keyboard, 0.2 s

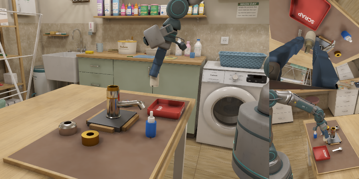R 77 163 840, -29 96 4, -15 -1 -99, 32. Camera 354, 0 26 96, 100 -1 0

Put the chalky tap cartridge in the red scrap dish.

> d30 f34 w15 e2 x32
